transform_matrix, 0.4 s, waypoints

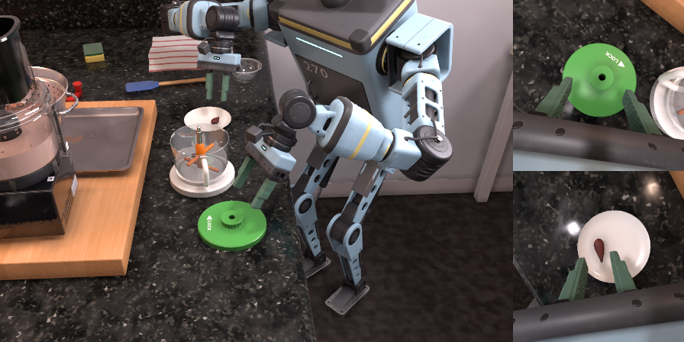R 430 -139 80, 31 19 -93, 54 -84 0, 33. L 659 250 89, 54 -13 -83, -24 -97 -1, 72. Base. Camera 1238 913 801, -54 -59 -60, -74 67 0
right matrix: 0.784 0.538 0.308 0.430 0.502 -0.843 0.195 -0.139 0.365 0.002 -0.931 0.080; gripper: 0.033
left matrix: 0.803 -0.241 0.545 0.659 -0.206 -0.970 -0.126 0.250 0.559 -0.011 -0.829 0.089; gripper: 0.072
base: 0.000 0.000 0.000

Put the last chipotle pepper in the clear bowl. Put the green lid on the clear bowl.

right matrix: 0.807 0.500 0.314 0.450 0.467 -0.866 0.178 -0.127 0.361 0.002 -0.932 0.019
left matrix: 0.806 -0.241 0.540 0.690 -0.209 -0.970 -0.122 0.236 0.554 -0.014 -0.833 0.031
